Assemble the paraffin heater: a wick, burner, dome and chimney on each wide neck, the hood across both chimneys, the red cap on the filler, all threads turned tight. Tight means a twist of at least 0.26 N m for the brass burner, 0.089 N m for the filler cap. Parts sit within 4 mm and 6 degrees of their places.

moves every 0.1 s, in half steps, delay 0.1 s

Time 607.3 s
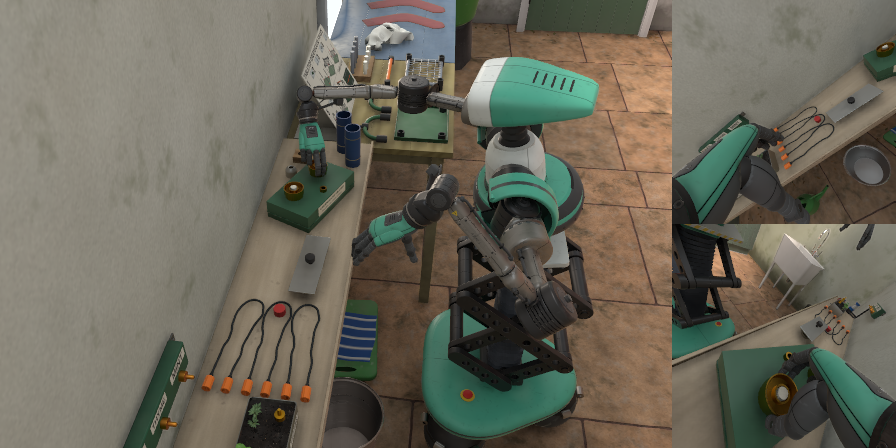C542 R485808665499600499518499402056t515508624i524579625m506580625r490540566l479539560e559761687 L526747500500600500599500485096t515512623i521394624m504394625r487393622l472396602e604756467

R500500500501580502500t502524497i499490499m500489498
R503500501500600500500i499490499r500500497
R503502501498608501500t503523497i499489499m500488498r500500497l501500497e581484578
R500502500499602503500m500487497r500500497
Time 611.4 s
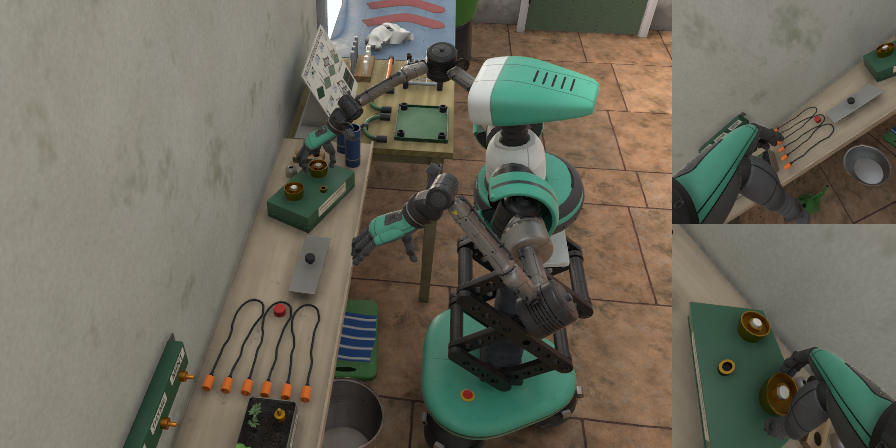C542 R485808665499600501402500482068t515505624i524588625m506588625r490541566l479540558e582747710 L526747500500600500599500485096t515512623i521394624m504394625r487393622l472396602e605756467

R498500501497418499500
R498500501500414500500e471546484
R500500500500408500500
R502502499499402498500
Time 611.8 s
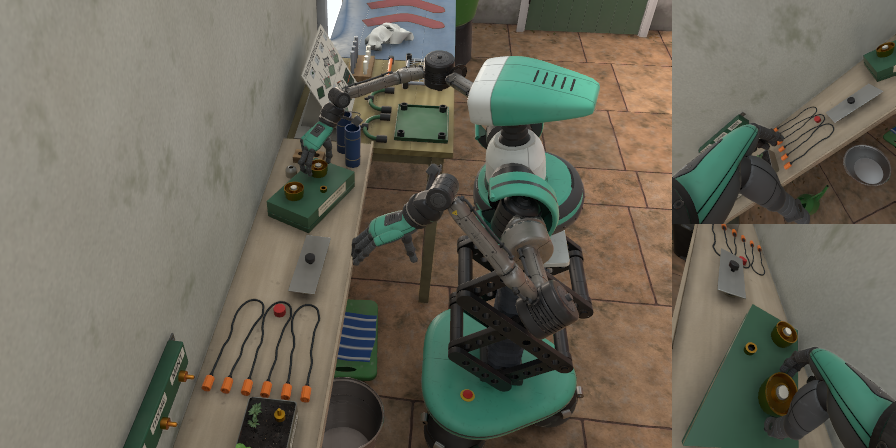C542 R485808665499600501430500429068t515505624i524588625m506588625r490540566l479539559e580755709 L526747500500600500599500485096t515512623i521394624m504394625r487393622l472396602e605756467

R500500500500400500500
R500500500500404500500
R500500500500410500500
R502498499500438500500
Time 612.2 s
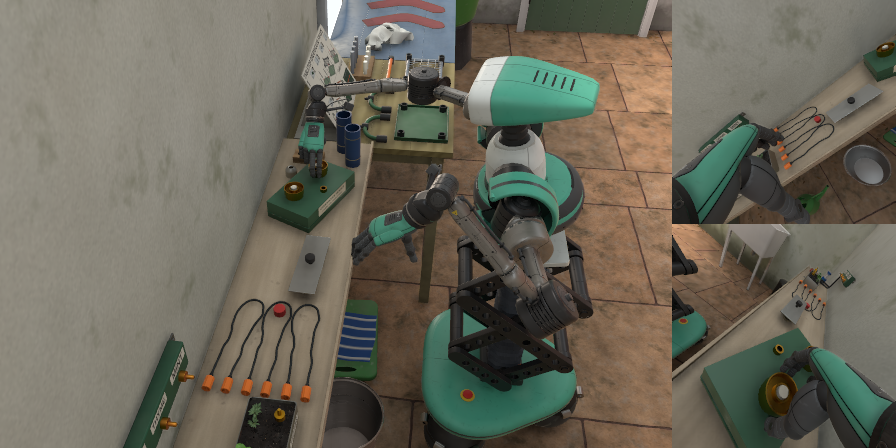C542 R485808665499600499494499400067t515505624i524588625m506588625r490540566l479539559e566760697 L526747500500600500599500485096t515512623i521394624m504394625r487393622l472396602e605756467

R502498499502474499500
hold
hold
hold
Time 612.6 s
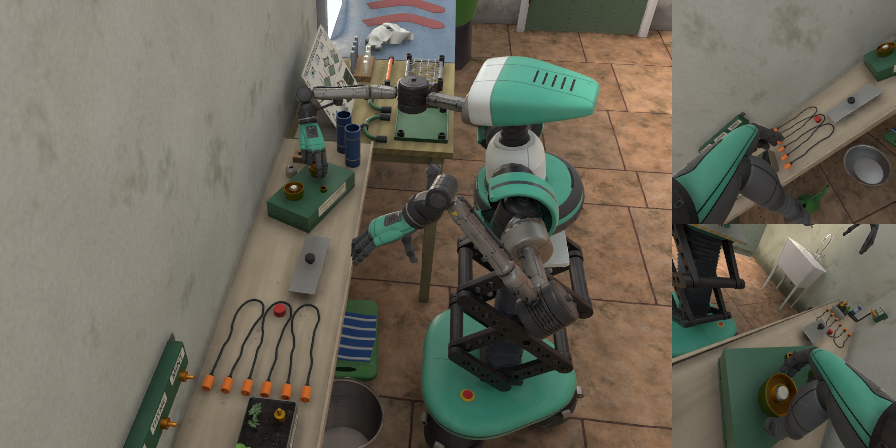C542 R486808665499600498522499402067t515505624i524588625m506588625r490540566l479539559e559760687 L526747500500600500599500485096t515512623i521394624m504394625r487393622l472396602e605756467

hold
Rt500505500i500496500m500496500
R500500500500502500500i500495500m500495500
Rt500505500m500495500
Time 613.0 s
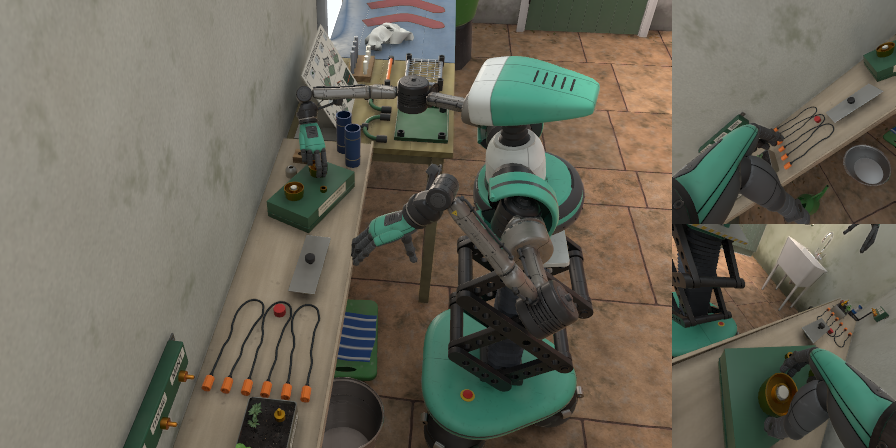C542 R485808665499600499521499402066t515506624i524587625m506588625r490540566l479539559e559760686 L526747500500600500599500485096t515512623i521394624m504394625r487393622l472396602e605756467

R500500500500502500500t500505500i500495500m500495500
R502500499500504500500t501500500i500495500m500495500e501492508
Rt500499500i500495500m500495500
R502500499500502500500t501500500i500500499m500499500
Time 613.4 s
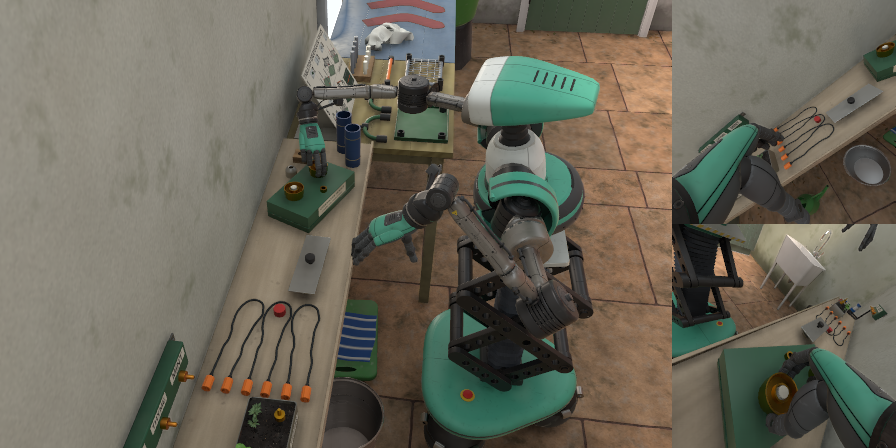C542 R485808665499600499519499402056t515509624i524580626m506581626r490540566l479539559e559759688 L526747500500600500599500485096t515512623i521394624m504394625r487393622l472396602e605756467

R501500502500502500500t501510500i500497500m500497499r500500499l500500499
R501500502500502500500t502519498i499494499m500494498r500500497l501500497
R501500502500510500500t502524497i499490499m500490498
R500500500500544500500i499490499m500490498r500500497l501501497
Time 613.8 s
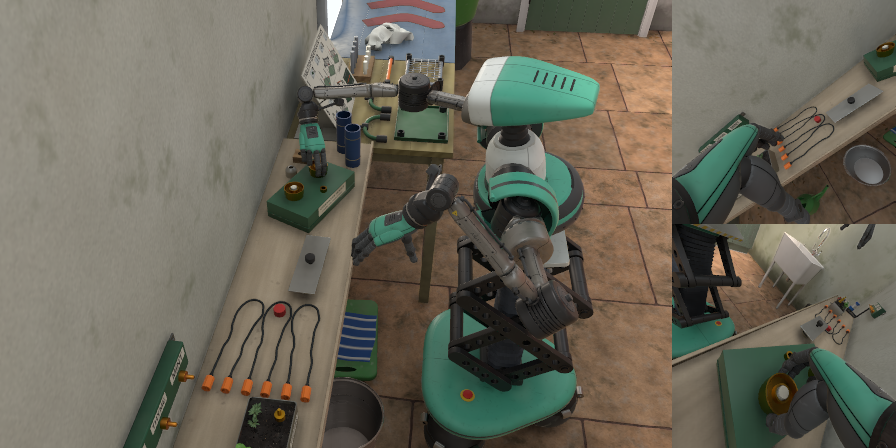C542 R485808665499600499518499402054t514511624i524580625m506580625r490540565l479539558e560759688 L526747500500600500599500485096t515512623i521394624m504394625r487393622l472396602e605756467

R500500500500578500500t502523497i499488499m500488498r500500497l501501498
R502502499501598502500r500500497l500500498e578490590
R500502500501602502500r500500497l500500498
R500502500499598503500t503523496r500500497l500500498
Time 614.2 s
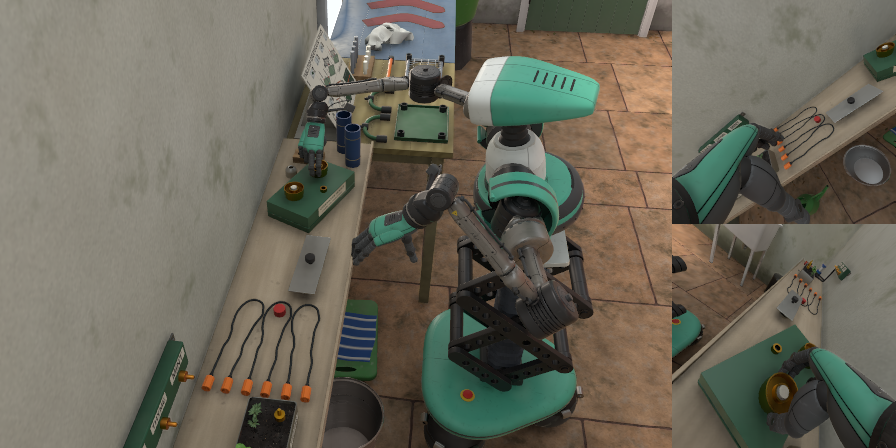C542 R485809665499600501469500405053t514512624i524579625m506580625r490540561l479540555e571759702 L526747500500600500599500485096t515512623i521394624m504394625r487393622l472396602e605756467

R500502500499592503500e549468535
R500502500498588501500r500501498l500501498
R501502502500586500500
R501502502500584500500
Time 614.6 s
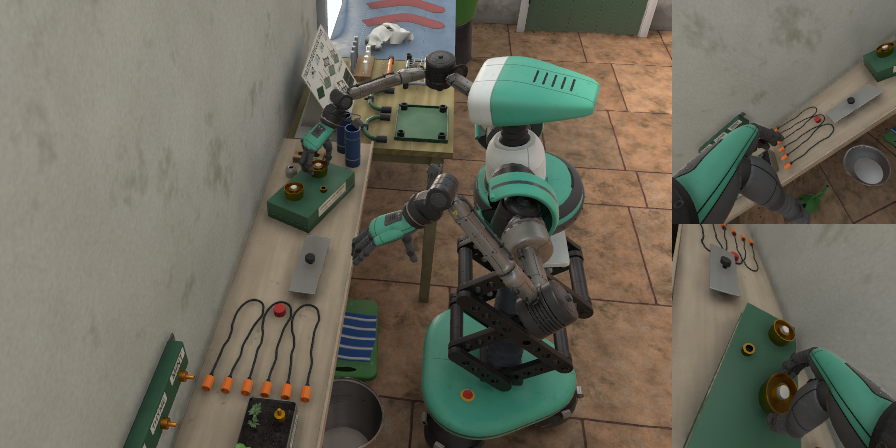C542 R485809665499600500416499446052t514512624i524579626m506580626r491540558l479540553e582753711 L526747500500600500599500485096t515512623i521394624m504394625r487393622l472396602e605756467

R500502500502588499500t504522497r499501499l500501499e493492494
R500502500502594499500
R501502502503588501500
R501502502503576501500r500502499
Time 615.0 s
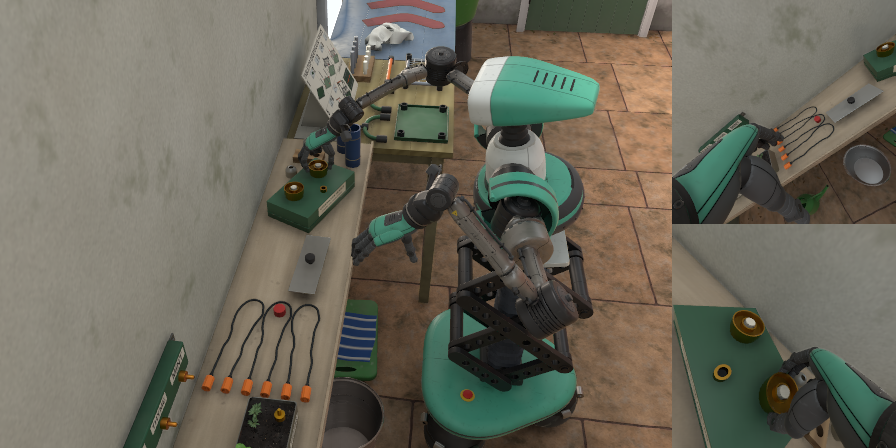C542 R485809665499600500400499509052t514512624i524580626m506580626r490541557l478541551e581750710 L526747500500600500599500485096t515512623i521394624m504394625r487393622l472396602e605756467

R501502502502570499500e458490464
R501502502501568497500
R501502502501568497500
R501502502502568499500
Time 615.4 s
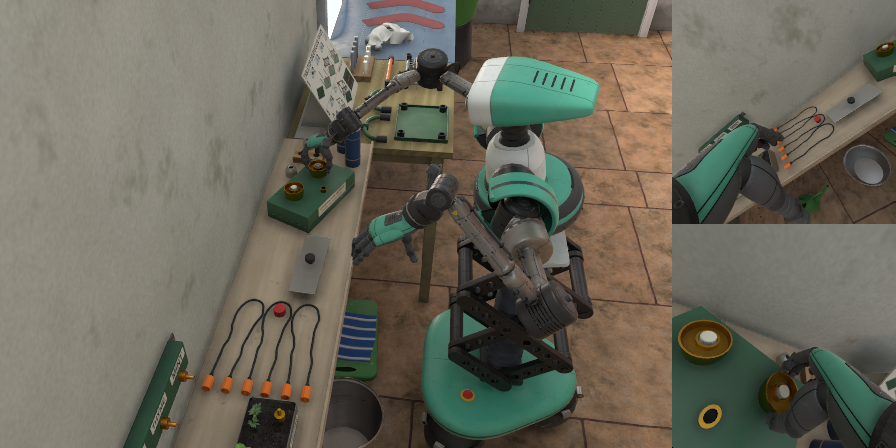C542 R485809665499600500419499558052t515512624i524580626m506580626r490543556l478542551e573748703 L526747500500600500599500485096t515512623i521394624m504394625r487393622l472396602e604756467

R501502502502568499500e455496448
R501502502502566499500e458490446
R502502504502554499500t506523497m499488497
R503498501500476500500
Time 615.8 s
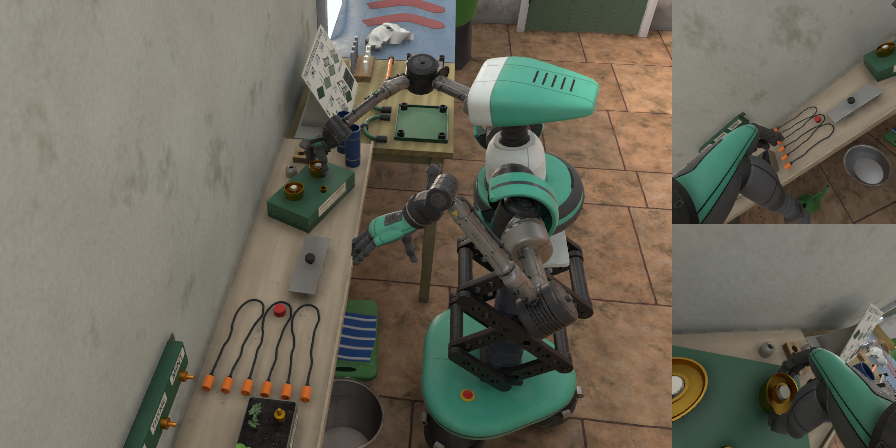C542 R485809665500600501460499591052t511512624i525579626m507580626r490543556l478542551e563748691 L526747500500600500599500485096t515512623i521394624m504394625r487393622l472396602e604756467

Rt510523497
hold
R497500499t500523496i498488498
hold
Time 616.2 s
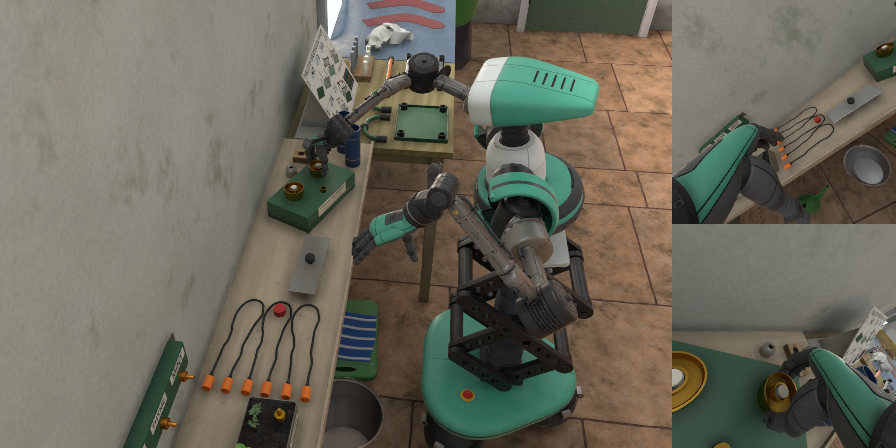C542 R486809666499600500446499584052t519512625i524579626m506579625r490543556l478542551e566748696 L527746500500600500599500485096t515512623i521394624m504394625r487393622l472396602e604756467

R499500498500506500500t499531493i498484497m500486496
R499502498500516500500t500533493i499483497m501485496
R500504500500524500500t500533493
R500504500500528500500
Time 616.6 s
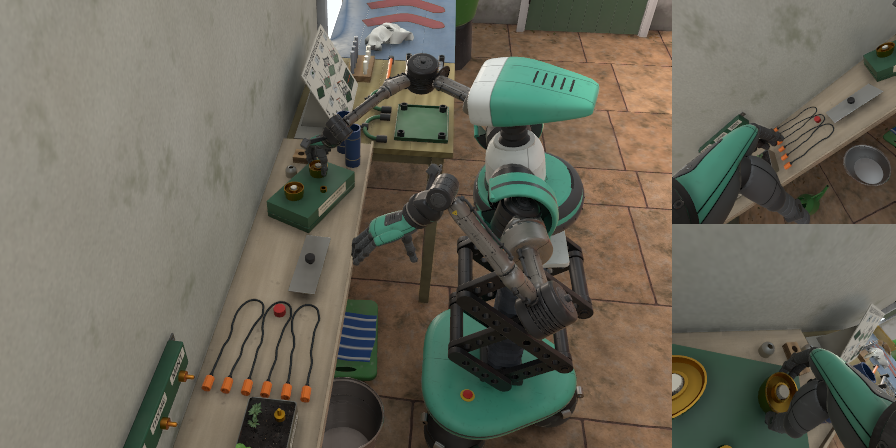C542 R485809665500600500453500588052t515512624i524579625m506579625r490543556l478542551e564748694 L526747500500600500599500485096t515512623i521394624m504394625r487393622l472396602e604756467

R500504500500528500500
R503504501502530499500t507533493m499483495
R503504503502526499500t510532493
R500500500500496500500t513532493
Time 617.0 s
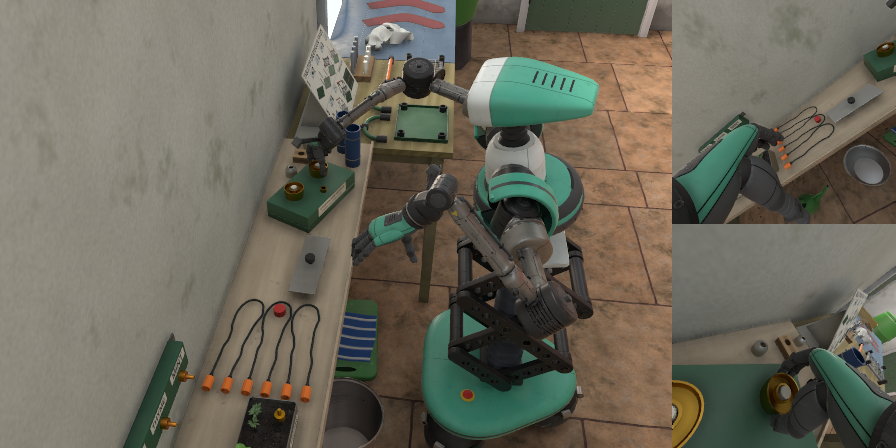C542 R485809665500600501469499595051t509513624i525578625m507580625r490543556l478542551e562749690 L526747500500600500599500485096t515512623i521394624m504394625r487393622l472396602e604756467

hold
R501500502
hold
hold
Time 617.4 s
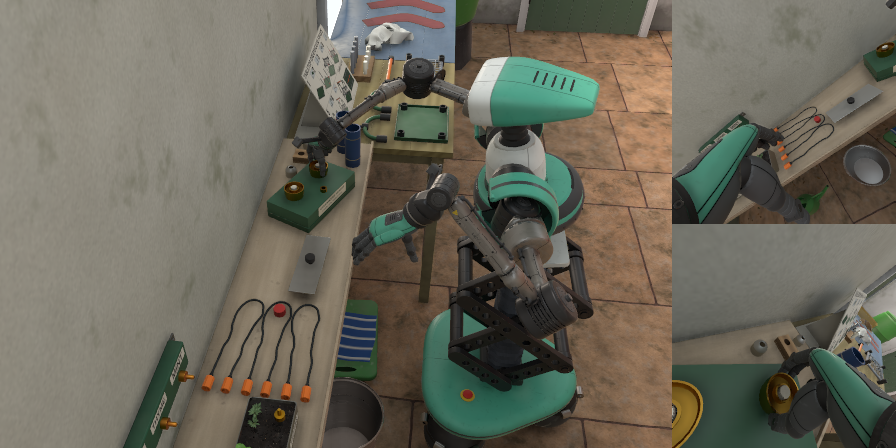C542 R485809665499600500467500594052t512512624i525579625m506580625r490543556l478542551e562749691 L526747500500600500599500485096t515512623i521394624m504394625r487393622l472396602e604756467

R500500500500508500500t511533493i497484497
R500502500500512500500
R500502500500510500500
hold
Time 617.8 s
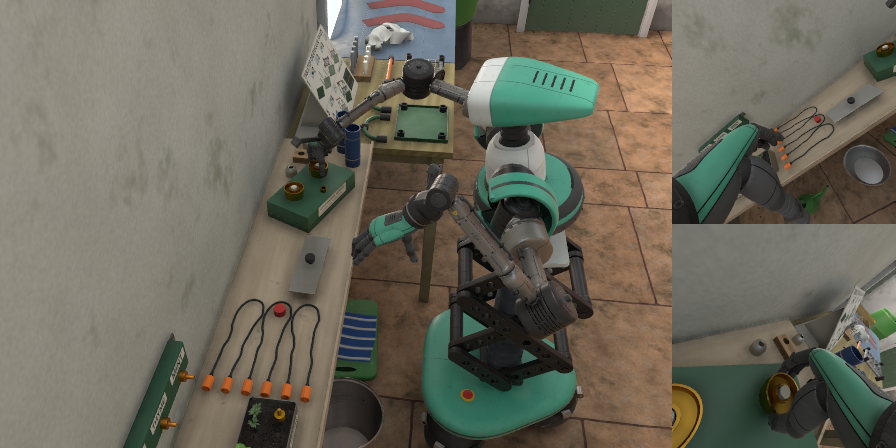C542 R485809665500600500471500596052t511513624i525579625m507580625r490543556l478542551e561750690 L526747500500600500599500485096t515512623i521394624m504394625r487393622l472396602e604756467

Rt513533492i496483497
hold
Rt511525496i497487498m499487497
R500500500500500500500t504509500i499496500m500495500
R500496500500496500500t500499500i500501500m500501500
Rt500499500i500501500m500501500
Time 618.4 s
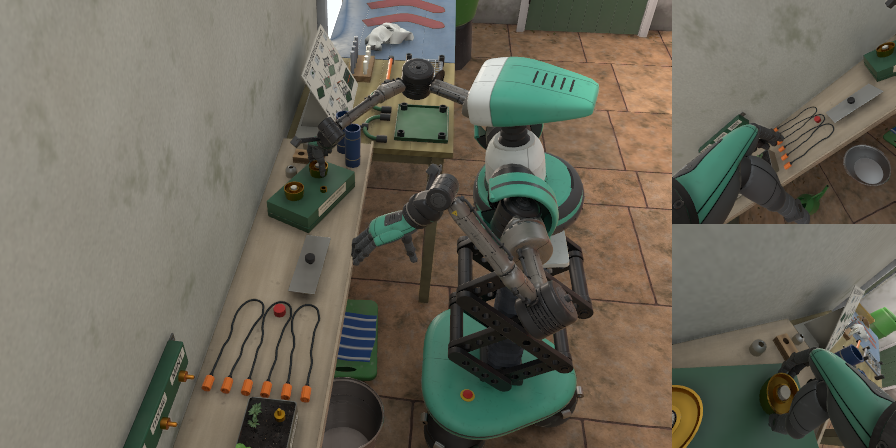C542 R485809665500600500469500595053t511511624i525579626m507580626r490543556l478542551e562750690 L526747500500600500599500485096t515512623i521394624m504394625r487393622l472396602e604756467

Rt500499500i500502500m500502500
R500498500t501498500i500502500m500502500
Rt501495500i500506500m500505500r500499501l500499501
Rt503492500i499509500m500509500r500497503l501498503
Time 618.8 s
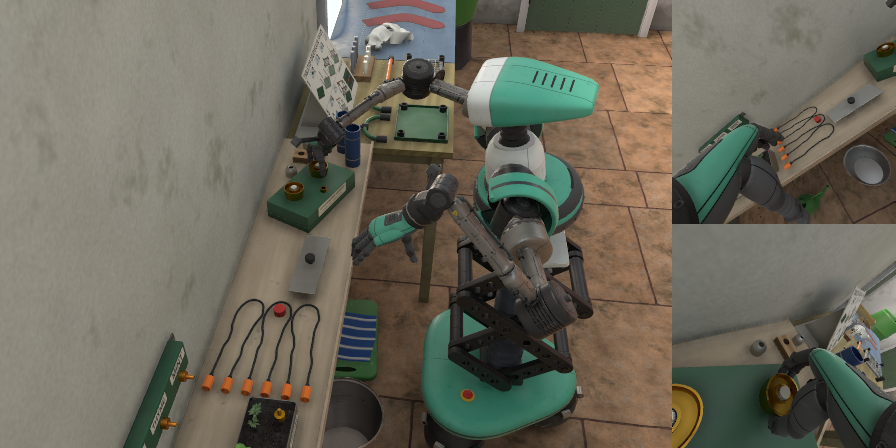C542 R485809665500600500469500595060t511508624i525583626m507584626r490543556l478541551e562749690 L526747500500600500599500485096t515512623i521394624m504394625r487393622l472396602e604756467

Rt503495500i499507500m500506500r500498506l500498505
Rt503499500i499502500m500501500r500500505l500499503
R500492500t502502500r500500503l500500502
R500480500r500500502l501500502
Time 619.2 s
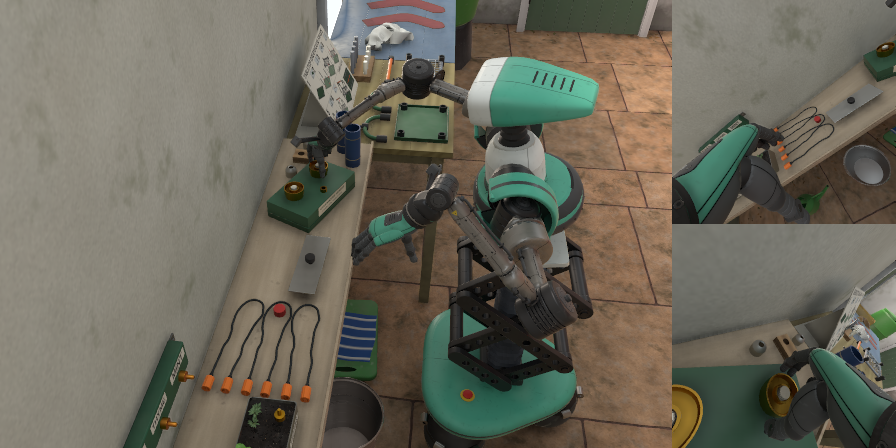C542 R485809665500600500469500595070t514504624i524589626m507589626r490541562l478539555e562749690 L526747500500600500599500485096t515512623i521394624m504394625r487393622l472396602e604756467

R497468503500492500500r500500502
R491458509500482500500r500500502
R480462518500474500500r500500502l500500502e515480515
R470476527500468500500r500500502e514488516
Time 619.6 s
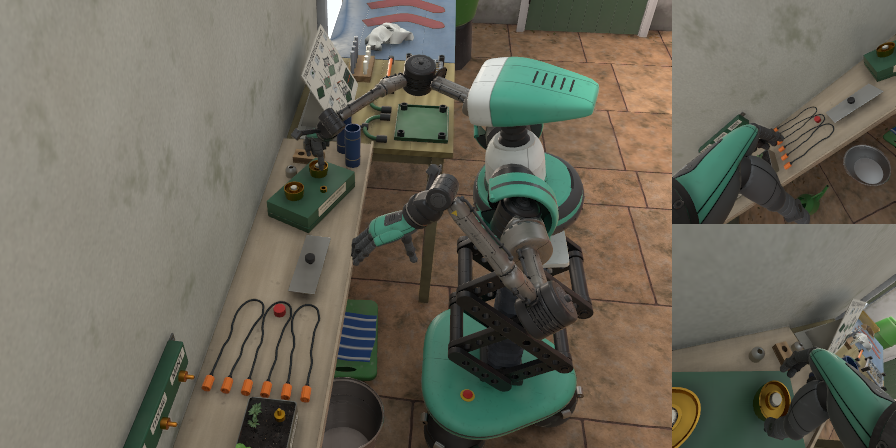C542 R483801666500600500461500592068t515505624i524588626m507588626r490541564l479539557e563747692 L526747500500600500599500485096t515512623i521394624m504394625r487393622l472396602e604756467

R464488532500464500500l500500502e514496518
R460498533500464500500
R460504533500466500500
R464512532500466500500
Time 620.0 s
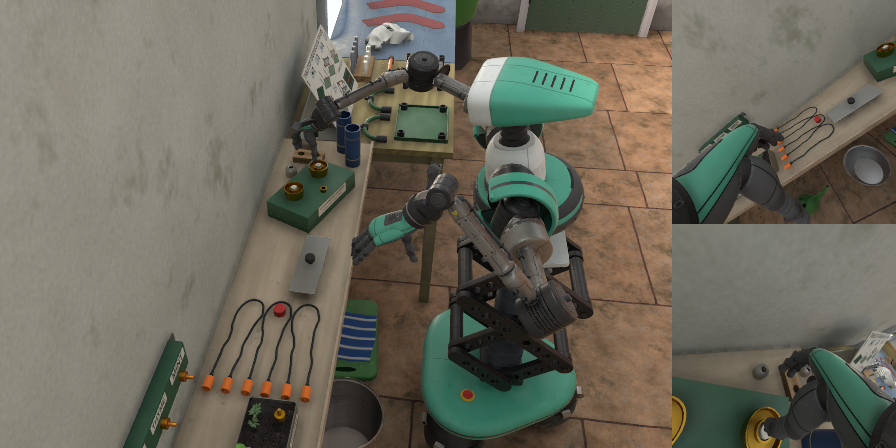C542 R474800674500600500436500577068t515505624i524588626m507588626r490541566l479539559e566746695 L526747500500600500599500485096t515512623i521394624m504394625r487393622l472396602e604756467

R464516532501464502500
R463520530499464503500
R468526525498466501500
R471532524500466500500
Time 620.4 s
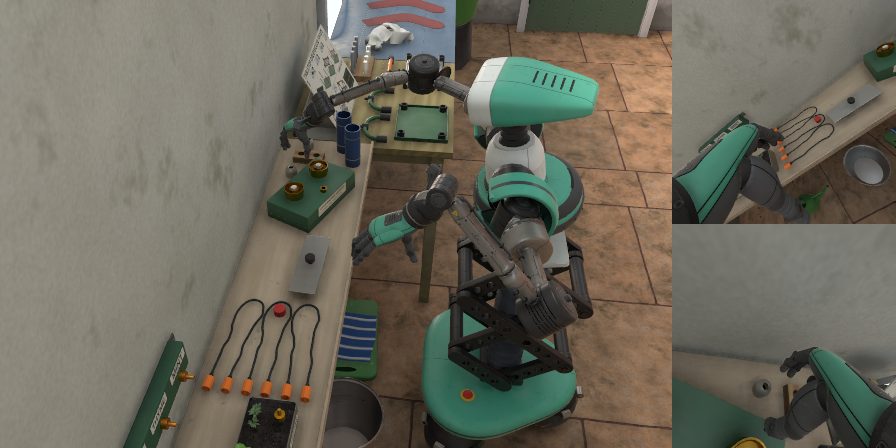C542 R467803680500600500420500560068t515505624i524588626m507588626r490541566l479539559e567749697 L526747500500600500599500485096t515512623i521394624m504394625r487393622l472396602e604756467

R478540519500466500500
R482544514499466503500e503518507
R491538509499472503500e503514507
R495524504500482500500
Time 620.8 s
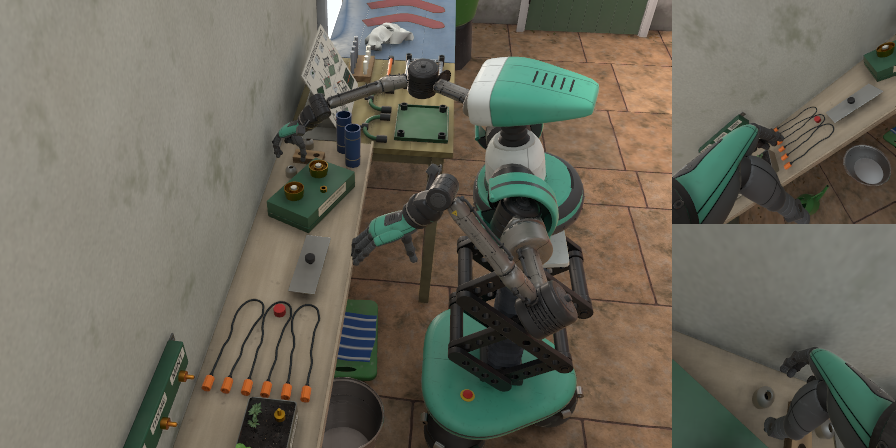C542 R463812684500600500408500538068t515505624i524588626m507588626r490541566l479539559e567754698 L526747500500600500599500485096t515512623i521394624m504394625r487393622l472396602e604756467

R500514500500492500500
hold
hold
hold
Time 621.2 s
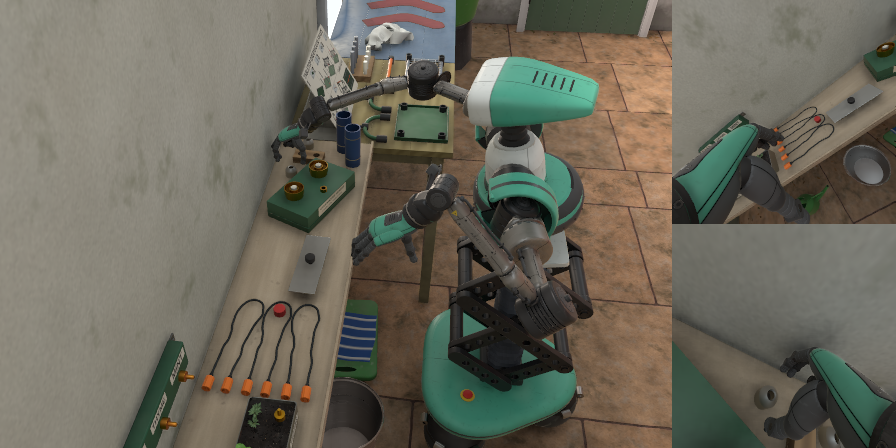C542 R462814684500600500406500533068t515505624i524588626m507588626r490541566l479539559e568755699 L526747500500600500599500485096t515512623i521394624m504394625r487393622l472396602e604756467

hold
R498506501t500504500i500497500m500496500
R497516499500498500500t500505500i500491500m500495500
R497526497t500505500i500495500m500495500
R497532499t500505500i500496500m500495500
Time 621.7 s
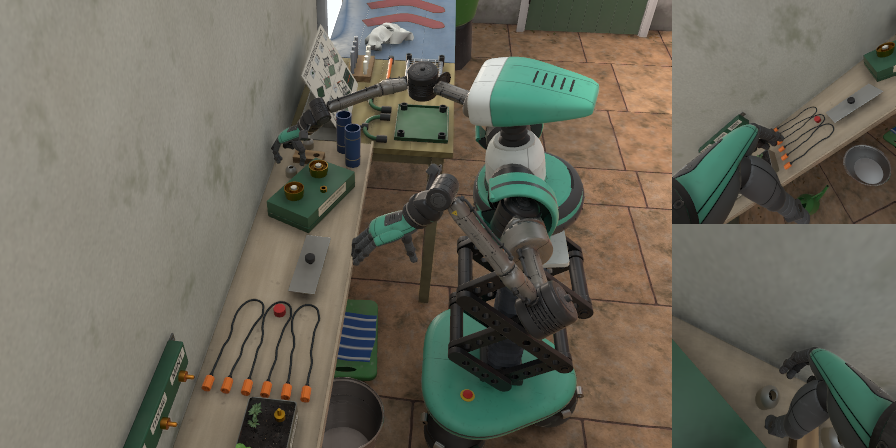C542 R462817684500600500405500532060t515509624i524583626m507584626r490541566l479539559e567756698 L526747500500600500599500485096t515512623i521394624m504394625r487393622l472396602e604756467

R500532500t500505500i500497500m500495500
R502530499
R502522499t500507500i500496500m500496499
R500514500t500501500i500499500m500500499
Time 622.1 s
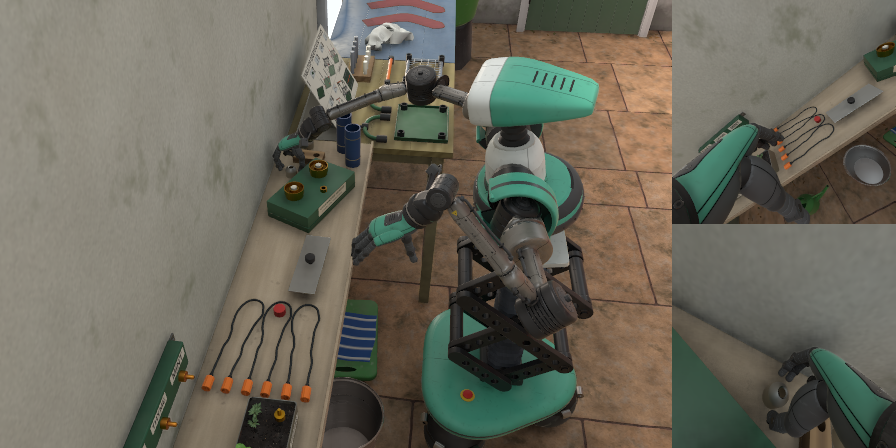C542 R462824684500600500405500532049t515515624i524579626m506578626r490541566l479539559e566760698 L526747500500600500599500485096t515512623i521394624m504394625r487393622l472396602e604756467

hold
R500502500m500501500
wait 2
Rt500505500i500494500m500496500
hold
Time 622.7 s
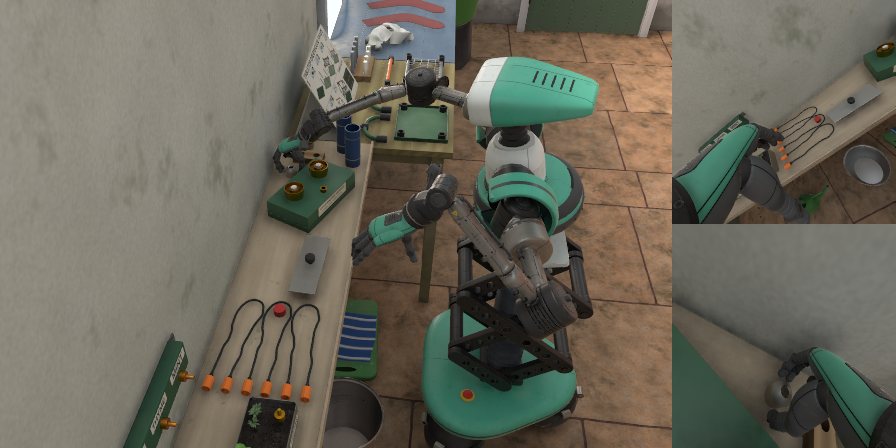C542 R462825684500600500405500532049t515515624i524578626m506579625r490541566l479539559e566760697 L526747500500600500599500485096t515512623i521394624m504394625r487393622l472396602e604756467

R500498500500498500500t500505500i500494500m500495500
Rt500504500i500494500m500496500
R500500500500498500500t500504500i500494500m500496500
R500500500500496500500t500504500i500494500m500496500
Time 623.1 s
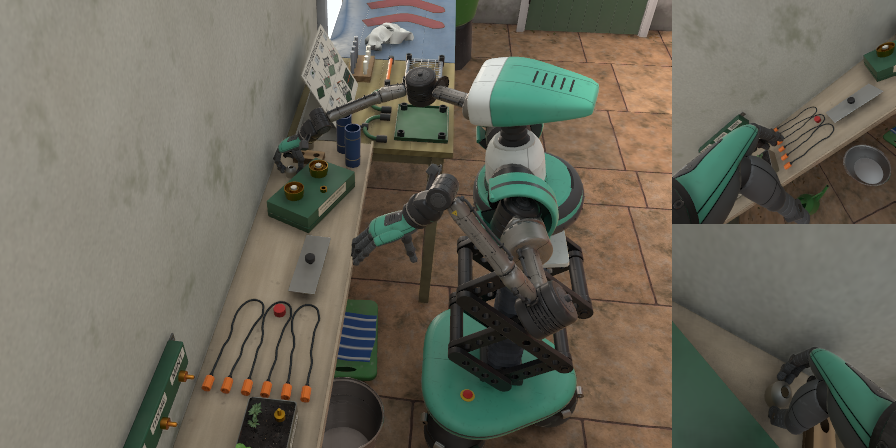C542 R462825684500600500405500531037t515520624i524571626m506573625r490541566l479539559e566760697 L526747500500600500599500485096t515512623i521394624m504394625r487393622l472396602e604756467

Rt500504500i500494500m500496501
R501500502500498500500t500499500i500499500m500496501
Rm500495500
R502500499t500505499i499495499m500499499
